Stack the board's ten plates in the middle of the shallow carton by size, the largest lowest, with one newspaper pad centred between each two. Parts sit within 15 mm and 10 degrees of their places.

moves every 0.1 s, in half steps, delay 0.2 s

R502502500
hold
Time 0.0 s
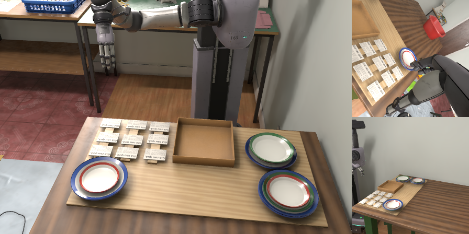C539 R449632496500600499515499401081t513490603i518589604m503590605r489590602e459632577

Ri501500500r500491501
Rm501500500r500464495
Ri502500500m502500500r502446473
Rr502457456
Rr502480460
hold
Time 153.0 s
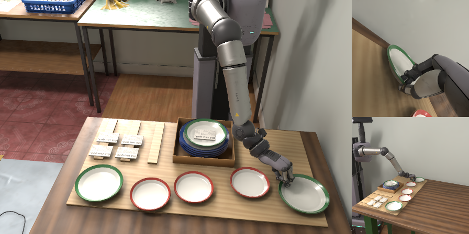C539 R586692413531591471565458437004t513528605i520544606m506546606r491534555e541603479

Rt502520492i498492496m499491495
Rm499490495
Rr500500498
Rr500500498
Rr500500498
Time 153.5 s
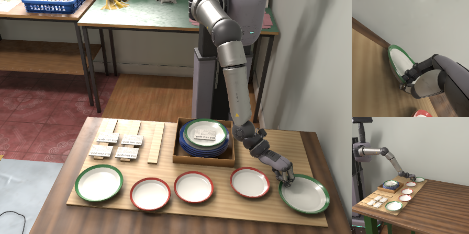C539 R586692413531590470565457438001t512531604i519544605m505546605r491534552e541603479

hold
R500500500495500495500r500501498
R498492500484500483500
R498484502474500472500
R500476502469500467500r500501498
R502468500469500467500
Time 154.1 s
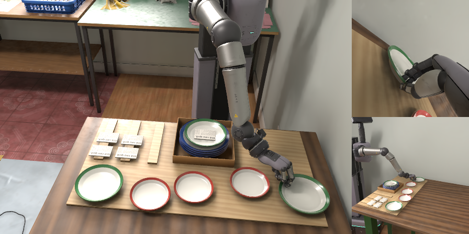C539 R586691413534588467564453439000t512532604i519544605m505545605r491535549e540604479

R505460495472500471500
R507452495474500470500
R509446494472500469500
R499442496474500472500t502514494i498490496m500490494
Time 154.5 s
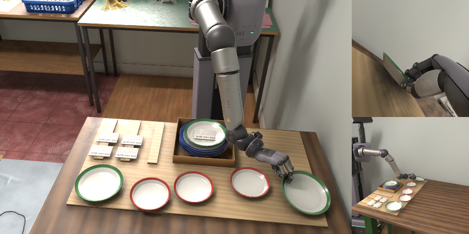C539 R587686413549574453554433449000t513534603i519544605m504545605r491536547e537607479

R481440498
R452436507
R423430525
R400432544
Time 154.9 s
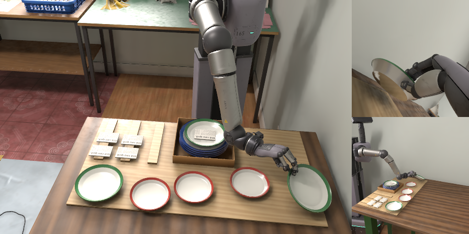C539 R587676411558559444542419459000t513535603i520545605m506545606r491536547e534607478

R389440560
R388454573500500498500
R387464581500502498500
R389474589t502512495m498489493r500501500
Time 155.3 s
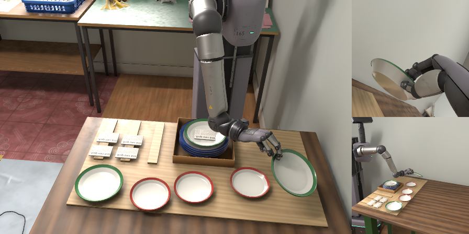C539 R572665417559558443542418460000t513535603i520545605m506545606r491536547e524593479

R390480593500504500500
R393488598500506500500
R395492602500508500500
R398498605500508500500
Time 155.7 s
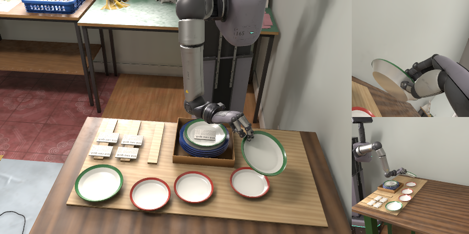C539 R554659431558557442541418460000t513534603i520545605m504545605r491536547e513584484

R400502607500508500500
R406508612500508500500
R412514615500508500500e428514530
R428518610500506500500e414520541
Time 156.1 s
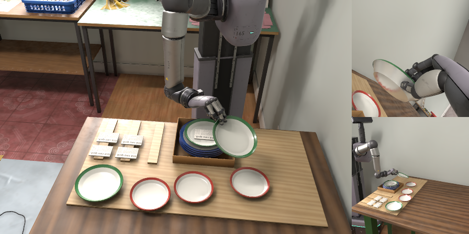C539 R536658448555558440539418458000t512534603i520545605m503545605r491537547e503580489

R447520594500506498500e413524545
R468518567500506498500e432522540
R485512540t501512496i497489495m501489493
hold
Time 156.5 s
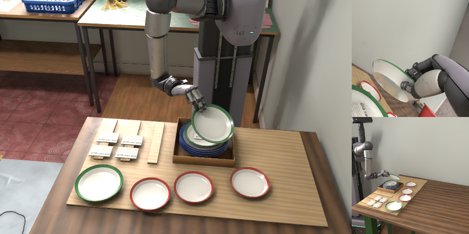C539 R523660465552557437537418456000t512534603i520545605m503545605r491537547e490582495

hold
hold
hold
R504516501
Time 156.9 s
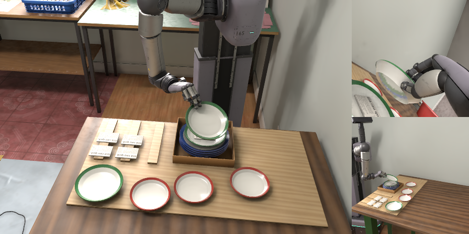C539 R521661470551557436535418455000t512534603i518545605m502544605r491537547e485584498

R507532503
R507544503
R502546502500500502500
R501544504510498510500
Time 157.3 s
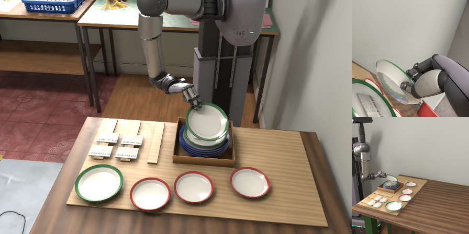C539 R521663470551557436536418455000t512534603i518545605m501544605r491537547e485586497

R499540504522498518500t501513495i499488494m503489493
R499534506531500525500
R499526504534500528500
R501520504534500530500
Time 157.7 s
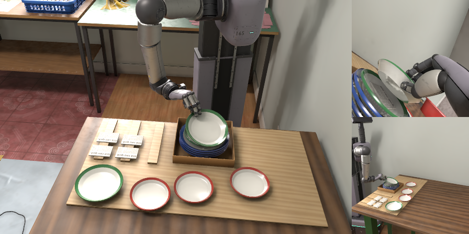C539 R521671471549562439539422452000t512534603i518545605m501543604r491537547e485590496

R500518502534500530500t500512496i499493497m503491495
R500516500536500530500t500504499i500498500m501498499
R502512500534502528500t500500499i500501500m499501500
R500508500524502520500t500499499i500503500m496502500
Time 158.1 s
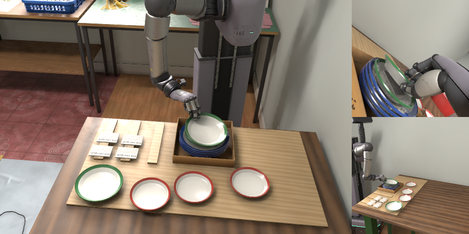C539 R521675472538580454551440438000t512532604i519543604m503542604r491537547e493582493

Rt500498499i500504500m498503500
R500502500t500497500i500505500m499505500
Rt500496501i500507501m500507501r500498503
Rt501496501m501507501r500498505
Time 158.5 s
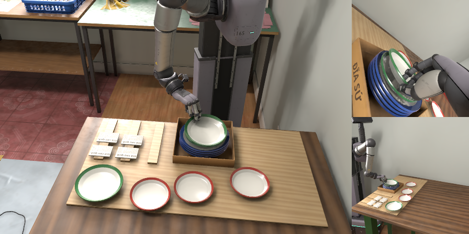C539 R521677472527590467556457429004t512529604i519546604m502545604r491537547e501576491

Rt501497501m502505501r500498506
Rt501498500i500502500r500499505
Rm502501500
R498502502m502501500r500500502
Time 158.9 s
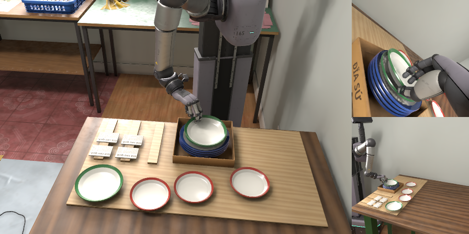C539 R520677472527591467557458429016t512523605i519552605m502552605r491534552e501576491

R493502505
R488504512
R485508517t500501499
R485500519t500502499
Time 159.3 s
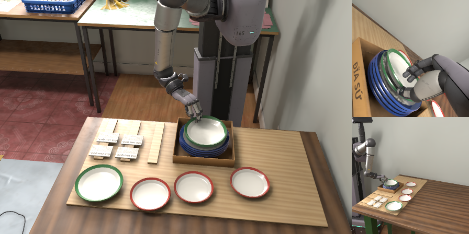C539 R520677472527591467557458429019t513522605i519553605m505554605r492534555e501576491

R490482514t500502500
R483468505503506504500t500492500i500510500m500510500
R465470499507518507500t500483500i500518500m500518500
R435478490514528510500t500480500i500520500m500520500
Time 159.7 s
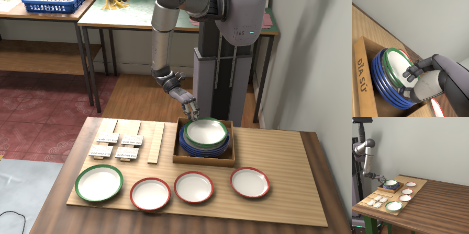C539 R518677475527591467557457429017t513524604i519553605m505554605r491534555e500576492

R405488484516536511500
R382496480518538511500
R372506480518540511500
R368512479520538508500
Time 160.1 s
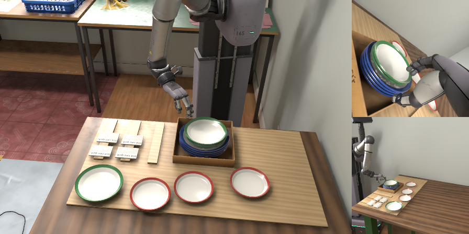C539 R508672474519594470549465420056t513505604i519573605m505574605r491534555e502569495

R368520479520538508500
R368524479520538508500
R370528480520540508500
R370532480522540506500
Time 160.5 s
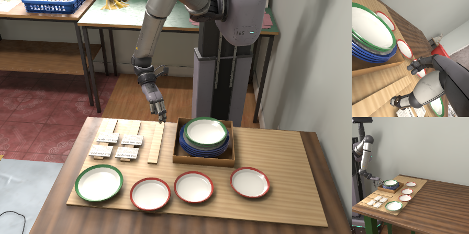C539 R486674471508597478531476408060t513503604i519575605m505576605r491534555e500569495

R372536480521540504500
R382536480521538502500
R403532484521538502500
R435524488517532503500
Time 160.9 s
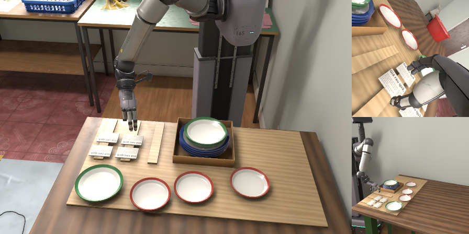C539 R464679468502599489510489401060t513503604i519575605m505576605r491534555e496575494

R466514494511520502500
R489506498504510501500
hold
R502502500
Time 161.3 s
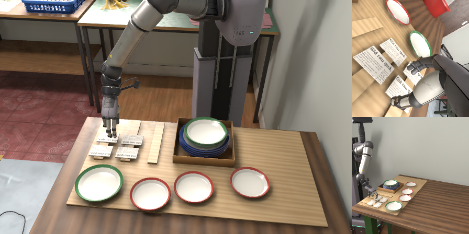C539 R450683466500600499491500400060t513503604i519575605m505576605r491534555e494581493

R502502500
R502506500
R500524502
R500546502
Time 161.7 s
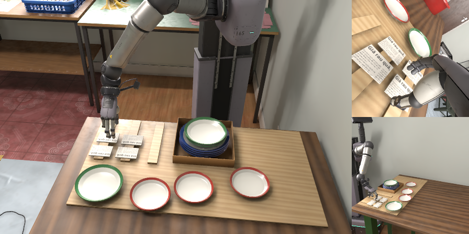C539 R450683466500600500490500401060t513503604i519575605m505576605r491534555e494581493

R498554502
R498548500t500506500i500495500m500496500
R498532502t500507500i500494500m500495500
R500516500m500495500
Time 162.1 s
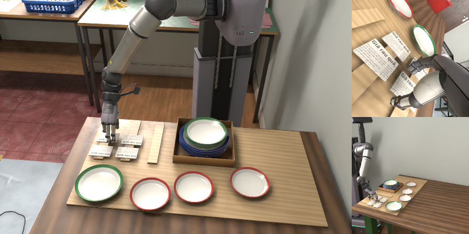C539 R450690466500600500490500401060t513503604i519575605m505576605r491534555e492585492

Rt500505500i500495500m500495500
Rt500502500i500499500m500499500
Rt500504500i500498500m500499500r500500499
Rt500505500m500499500r500500498
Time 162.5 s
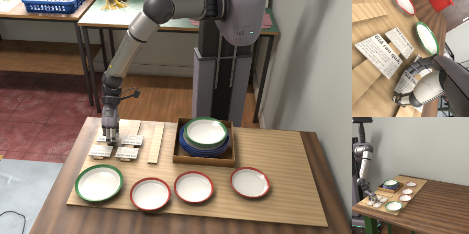C539 R450693466500600500490500401048t513509604i519569605m505570605r491534555e490588492

hold
Rt500504500i500498500r500500498
R500496500
R500488500
R500472500
R502454502
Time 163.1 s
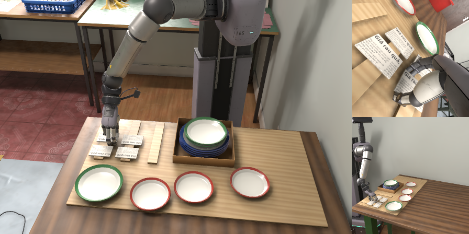C539 R450693466500600500490500401047t513510604i520569605m505570605r492534553e490588492

R512444500
R530444498500500498500
R557448497
R582448494499502496500
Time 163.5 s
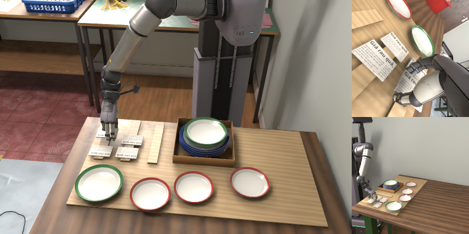C539 R450686466500600500490500401047t513510604i520569605m505570605r492534552e492583493

R604448492
R619450491501500496500
R625456492501500496500
R627464492501500494500
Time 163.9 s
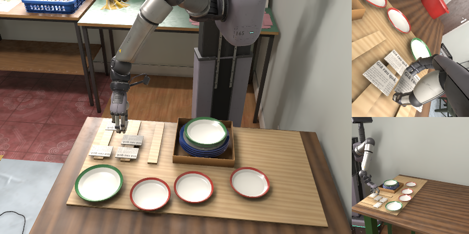C539 R461677465502600499489499401047t513510604i520569605m505570605r492534552e502573493

R629472491
R631478491499498494500
R633482491
R633486491499500496500
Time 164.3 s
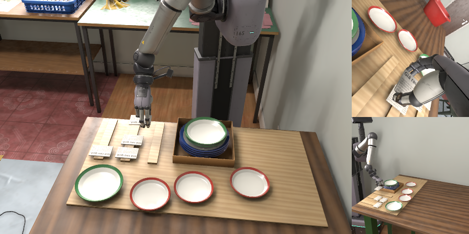C539 R482670463504600499489500401047t513510604i520569605m505570605r492534552e517563494

R633490493501500496500
R633496493501500494500
R631502491
R631510491499500494500e576498522
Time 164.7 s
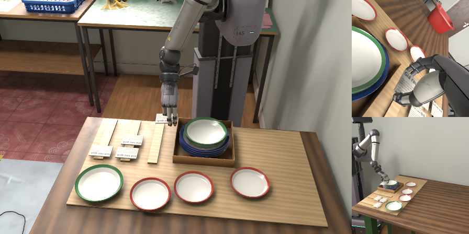C539 R504667461506600499489500401047t513510604i520569605m505570605r492534552e533558497

R619518493e552500516
R595526496499500494500e525506503
R560524496e509508496
R532518498
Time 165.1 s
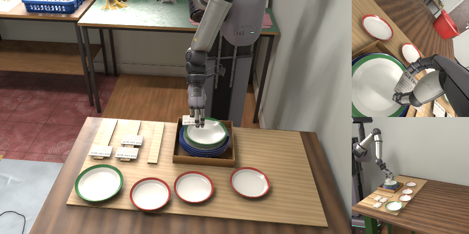C539 R526668460509600499489500401047t513510604i520569605m505570605r492534552e546557501

hold
hold
hold
hold
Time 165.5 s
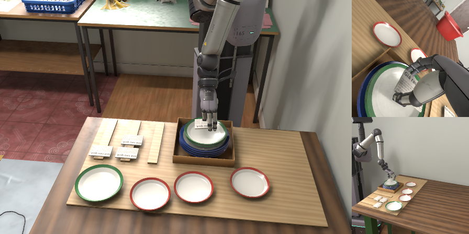C539 R534671459511599499489500401047t513510604i520569605m505570605r492534552e548559501

R500524500
R500546500e496536466
R500556500t501504500r500500499e490544459
R500548500t501503500e487538464
R498532500t500501500i500499500m500499500r500501500
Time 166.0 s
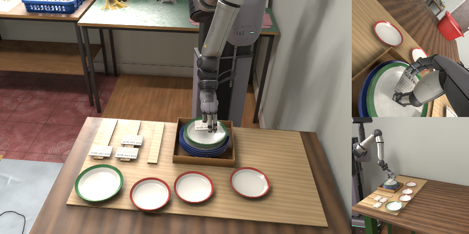C539 R534674459511599499489500401047t513510604i520569605m505570605r492534552e548561498

R500518500t500499500i500501500m500501500r500500501
Rt500498500i500502500m500503500
Rt500497500i500503500m500503500
hold
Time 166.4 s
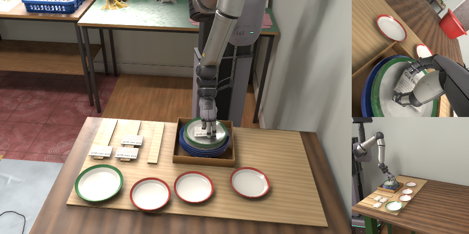C539 R534680459511599499489500401048t513509604i520569605m505570605r492535552e546566493

Rr500500501
Rr500500502
hold
R500492502m500499500r500500502
R500476502
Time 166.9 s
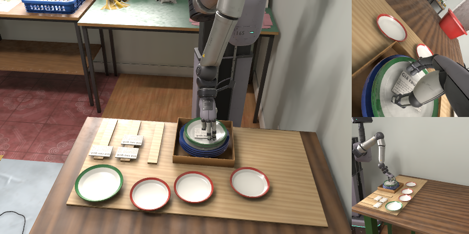C539 R534680459511599499489500401054t513506604i520572605m505573605r492534554e546566493

R489462498t500509500i500491500m500492500
R472456491t500512500i500488500m500488500
R441460481t500512500i500488500m500488500
R408468469t500510500i500488500m500487500
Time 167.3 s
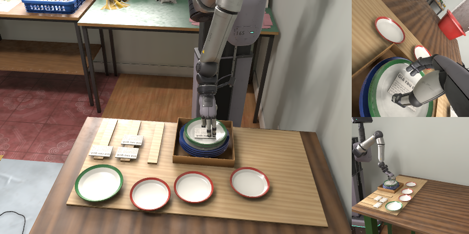C539 R533676459511599498489500401046t513510605i520568605m505569606r492534555e546563495

R382478460t500509500i500495500m500494500
R367486456t500503500i500495500m500495500
R361494458498500500500t500504500
R359500458494498503500t500502499i500497499m500497499r500500499e368520513
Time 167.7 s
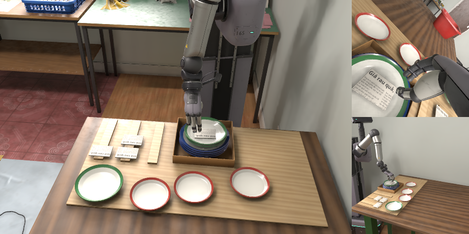C539 R518670453511599499489500401021t513522605i520556605m505556606r492534555e531558497

R360506460489496506500t500502500i500499500m500499500r500499500e382532513
R362512460483496507500e398542508
R364516459477494508500r500500501
R364520461473494509500
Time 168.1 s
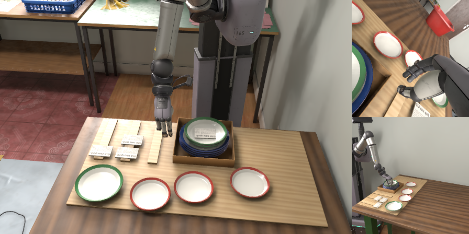C539 R495670446510599495491496401016t513525604i520553605m505554605r492534555e508560499

R366524461471494510500
R366528461471494510500
R368534460471494510500
R370542460471494508500
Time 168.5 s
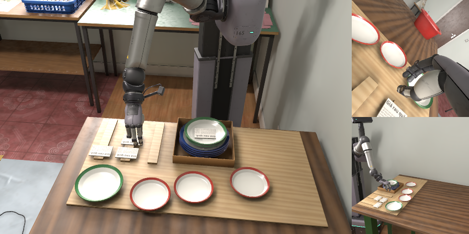C539 R472673439506598481495481402016t513525605i520553605m505554606r492534556e492570500

R383546466471494508500
R407544473471494508500
R436534484477496507500
hold
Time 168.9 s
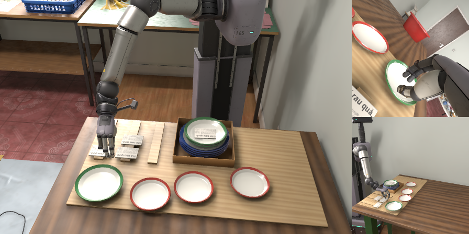C539 R451680432503594466500466406016t513525605i520553605m505554606r492534556e480587501

R487508496492500502500
hold
hold
hold
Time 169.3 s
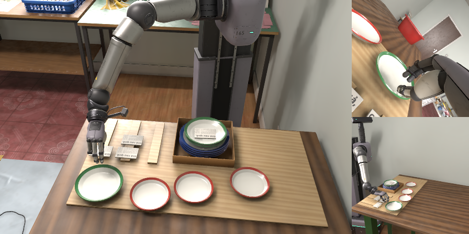C539 R444683430501591458502458409016t513525605i520553605m505554606r492534556e476597502

hold
hold
R504500501
hold
R504500499
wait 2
